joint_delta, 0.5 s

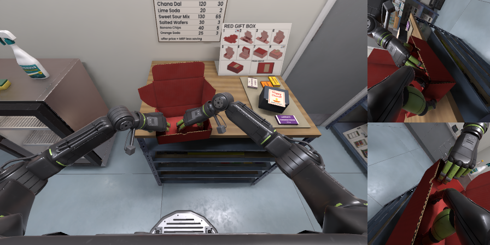R joints 46 23 -52 80 74 -67 -62, 508 -36 866, 20 4 -98, -9 100 2, 89, tips 13 -6 125, 21 100 125, 6 98 126, -10 41 63, -21 39 57. L joints 40 42 -54 109 52 -56 -39, 484 112 898, 46 11 -88, -13 99 5, 27, tips 15 -28 125, 24 -73 125, 6 -68 126, -9 -40 66, -21 -39 59. Torso joints 474. Base. Head 0 52. Camera 93 1 1437, 62 0 -78, -1 -100 0

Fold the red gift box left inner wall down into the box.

R489498499476508507472498t502503501i502499500m500500500r500500500l500500500 L502500500498503499498481t502484496i500508498m500509497r500500500l500500500 B500500500
